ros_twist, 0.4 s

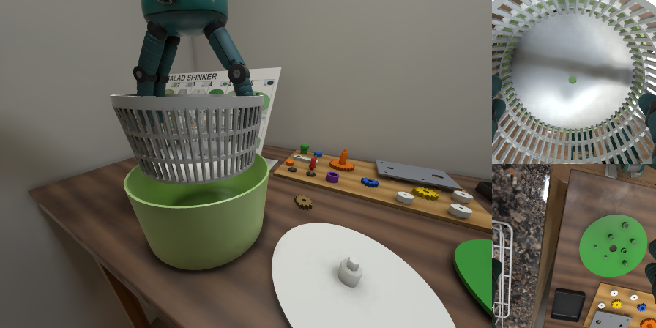R 241 -416 302, 0 1 -100, 0 100 1, 126, tips 0 -75 146, 12 74 147, -12 74 147. L 399 137 185, 1 0 -100, -1 -100 0, 123, tips 0 69 147, 12 -72 147, -12 -71 147. Base. Head 14 24. Camera 198 22 214, 89 22 -41, 24 -97 0

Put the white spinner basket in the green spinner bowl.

right_twist: {linear: {x: 0.000, y: 0.000, z: 0.000}, angular: {x: 0.00, y: 0.00, z: 0.00}}
right_gripper: {position: 0.126}
right_thumb: {thumb_x: 0.000, thumb_y: 0.000, thumb_z: 0.000}
right_index: {index_x: 0.000, index_y: 0.000, index_z: 0.000}
right_middle: {middle_x: 0.000, middle_y: 0.000, middle_z: 0.000}
left_twist: {linear: {x: -0.002, y: -0.002, z: -0.001}, angular: {x: 0.00, y: 0.00, z: 0.00}}
left_gripper: {position: 0.126}
left_thumb: {thumb_x: 0.000, thumb_y: 0.007, thumb_z: -0.004}
left_index: {index_x: 0.000, index_y: -0.003, index_z: -0.003}
left_middle: {middle_x: 0.000, middle_y: -0.002, middle_z: -0.001}
cmd_vel: {linear: {x: 0.000, y: 0.000}, angular: {z: 0.000}}
head: {pan: 0.00, tilt: 0.00}
